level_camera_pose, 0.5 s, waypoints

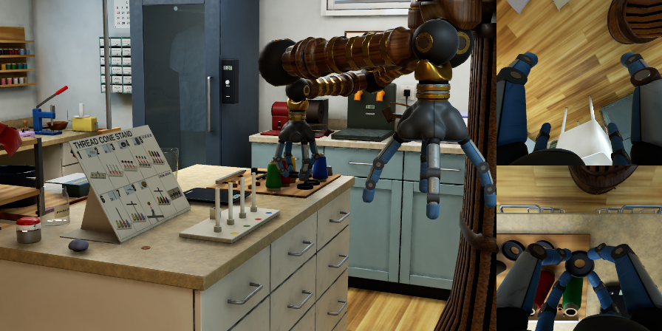R 167 431 2362, 0 100 0, -93 0 -38, 51, tips 0 -34 178, 35 0 178, 0 37 178, -36 0 178. L 336 277 1266, 0 100 0, 18 0 98, 195, tips 0 110 179, 110 0 179, 0 -110 179, -110 0 179. Base. Camera 1376, 0 17 99, 100 0 0
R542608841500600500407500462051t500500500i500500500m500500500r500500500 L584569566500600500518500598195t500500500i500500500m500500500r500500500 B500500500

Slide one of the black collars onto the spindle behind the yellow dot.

R522594800500600500407500462037t500512495i483500493m500482493r518500493 L584570566
